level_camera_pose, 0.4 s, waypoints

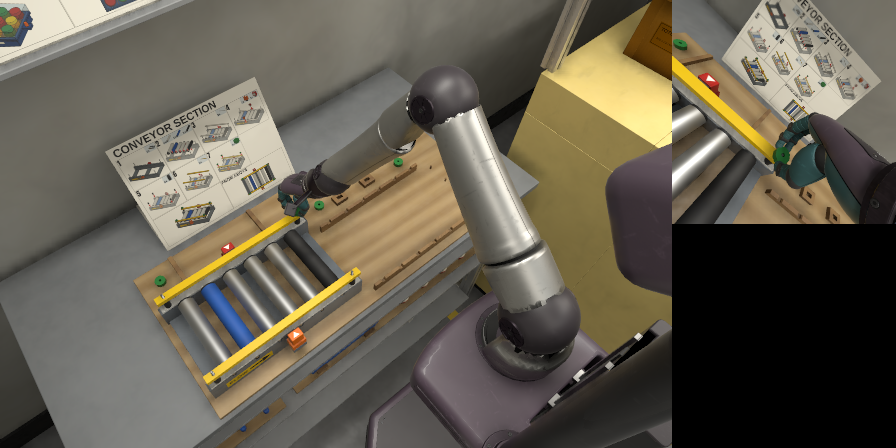R -109 995 706, -1 100 -1, -74 0 67, 18, tips 13 31 123, 24 63 125, 6 66 125, -10 43 56, -22 42 51. Base. Camera 1130, -1 83 56, 100 1 0
R473749426499600499426500567018t500500500i500500500m500500500r500500500l500500500 B500500500

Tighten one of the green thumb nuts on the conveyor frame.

R473749426500600500457500590003t510524491i498487495m499485494l501500500
